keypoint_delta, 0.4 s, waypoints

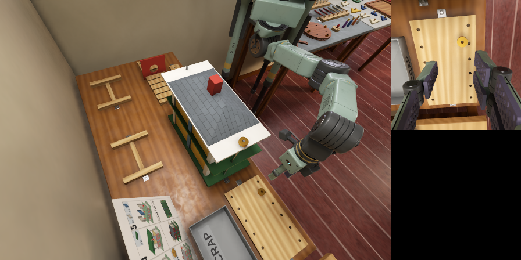R 312 550 203, 0 100 0, 92 0 40, 44. Base. Camera 771, 6 84 54, 100 -7 0

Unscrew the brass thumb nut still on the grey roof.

R450396518495501527506501471 B500500500
